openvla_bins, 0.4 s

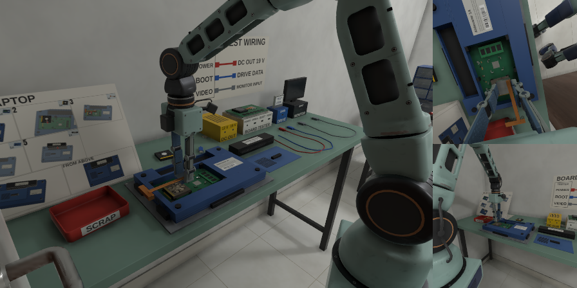R -88 72 706, -2 91 42, 65 33 -68, 35. Base. Camera 440, 3 -91 -42

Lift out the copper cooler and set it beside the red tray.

87 150 75 128 128 128 0 128 128 128
